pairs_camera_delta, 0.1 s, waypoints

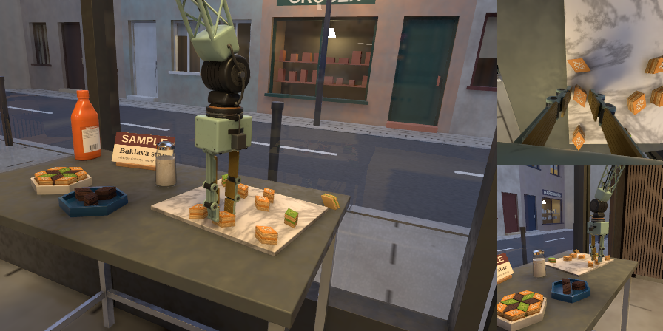R -69 111 896, -5 96 28, 67 -18 72, 45. Base. Camera 420, 5 -96 -28

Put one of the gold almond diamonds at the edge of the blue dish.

position x=+0 y=+0 z=+0 rotation rx=+0.1 ry=+0.3 rz=+0.2 grip=-13 | base forward=-1 left=+0 turn_left=+0.0
